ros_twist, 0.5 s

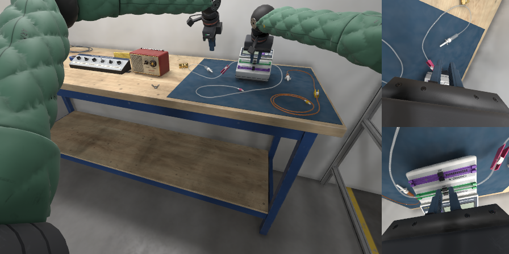R 1071 199 999, 50 8 -86, -16 99 0, 17. L 1007 391 1055, 49 8 -87, 85 14 50, 17. Camera 143 46 1256, 71 38 -59, 47 -88 0

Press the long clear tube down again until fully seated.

right_twist: {linear: {x: -0.003, y: 0.000, z: 0.005}, angular: {x: 0.00, y: -0.01, z: 0.00}}
right_gripper: {position: 0.091}
left_twist: {linear: {x: -0.002, y: 0.000, z: 0.002}, angular: {x: 0.00, y: 0.00, z: 0.00}}
left_gripper: {position: 0.017}
